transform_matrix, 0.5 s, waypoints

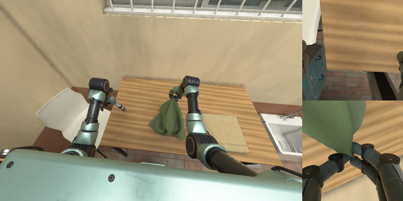R 619 -101 179, 27 26 -93, 21 92 32, 0, tips 0 -10 146, 12 3 147, -12 3 147. L 455 293 200, 0 0 -100, 0 -100 0, 126, tips 0 75 145, 12 -74 147, -12 -74 147. Base. Camera 126 8 831, 56 6 -83, 10 -99 0
right matrix: -0.940 0.207 0.270 0.619 0.278 0.925 0.260 -0.101 -0.196 0.319 -0.927 0.179; gripper: 0.000; thumb: 0.000 -0.010 0.146; index: 0.012 0.003 0.147; middle: -0.012 0.003 0.147
left matrix: 1.000 0.000 -0.001 0.455 0.000 -1.000 -0.002 0.293 -0.001 0.002 -1.000 0.200; gripper: 0.126; thumb: 0.000 0.075 0.145; index: 0.012 -0.074 0.147; middle: -0.012 -0.074 0.147
base: 0.000 0.000 0.000

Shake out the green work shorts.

right matrix: -0.908 0.035 0.418 0.623 0.215 0.894 0.393 -0.097 -0.360 0.447 -0.819 0.278; thumb: 0.000 0.014 0.132; index: 0.012 -0.017 0.137; middle: -0.012 -0.017 0.137
left matrix: 1.000 0.000 0.000 0.455 0.000 -1.000 -0.002 0.293 0.000 0.002 -1.000 0.201
